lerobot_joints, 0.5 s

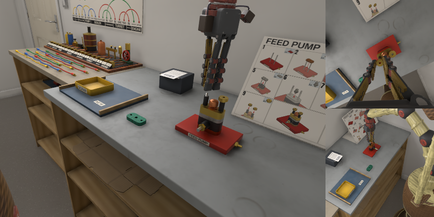R joints -6 26 24 77 0 53 -166, 683 69 1022, 0 -1 -100, -13 -99 1, 22. Torso joints 267. Camera 312 -327 1194, 45 77 -45, 88 -48 6
{"j1.pos": -6.1, "j2.pos": 25.5, "j3.pos": 23.5, "j4.pos": 77.4, "j5.pos": -0.3, "j6.pos": 53.4, "j7.pos": -166.4, "grip.pos": 17, "t1.pos": 267.2}

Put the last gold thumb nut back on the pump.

{"j1.pos": -6.0, "j2.pos": 26.0, "j3.pos": 23.8, "j4.pos": 77.3, "j5.pos": -0.3, "j6.pos": 52.7, "j7.pos": -166.3, "grip.pos": 0, "t1.pos": 267.2}
